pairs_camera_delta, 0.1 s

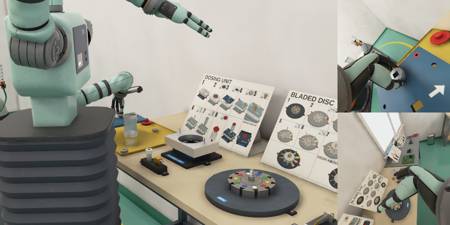R 71 -233 1044, 62 22 75, 59 51 -63, 81, tips 13 -10 103, 18 89 104, 3 90 105. L -233 6 1846, 2 96 28, 56 22 -80, 30, tips 13 -17 105, 21 -59 105, 5 -59 105. Base. Camera 610, -2 -96 -27

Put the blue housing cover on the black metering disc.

R: position x=+0 y=+1 z=-1 | L: position x=+0 y=-44 z=-13 rotation rx=-0.3 ry=+0.0 rz=+0.0 grip=-15 thumb thumb_x=+3 thumb_y=-31 thumb_z=-11 index index_x=-3 index_y=+16 index_z=-5 middle middle_x=+0 middle_y=+15 middle_z=-5 | base forward=+0 left=+0 turn_left=+0.0
